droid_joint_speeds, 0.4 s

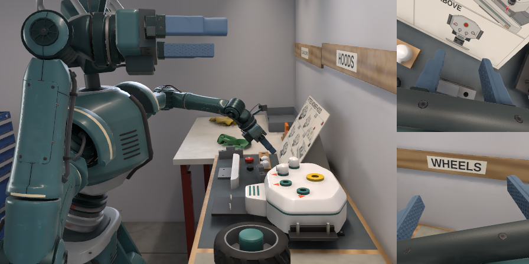R joints 41 68 34 122 -98 84 2, 374 -398 545, 97 22 -7, 23 -94 25, 110. L joints 52 86 -60 110 -123 56 49, 491 467 125, 60 16 -79, 26 -97 0, 46. Torso joints 424. Base. Camera 424 -925 550, -14 96 -24, 99 13 -7

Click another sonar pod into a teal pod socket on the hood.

[0.00, 0.00, 0.00, 0.00, 0.00, 0.00, 0.00, 0.00, -0.13, 0.15, -0.04, -0.66, 0.66, -0.46, -0.91, 0.59, 0.000, 0.000, 0.000, 0.000]
